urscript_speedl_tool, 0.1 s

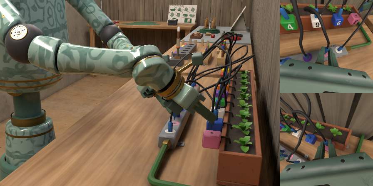R 168 293 775, 73 65 23, 31 0 -95, 12. L 102 351 996, 57 66 -49, -66 1 -75, 12. Base. Camera 439, 0 29 96, 100 0 0

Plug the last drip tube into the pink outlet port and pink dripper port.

speedl(in_tool([-0.004, 0.001, 0.014, 0.00, 0.00, 0.00]), a=5) # right
rq_move(254) # right
speedl(in_tool([-0.024, 0.005, 0.020, 0.00, 0.00, 0.00]), a=5) # left
rq_move(254) # left
set_base([0.000, 0.000, 0.00])
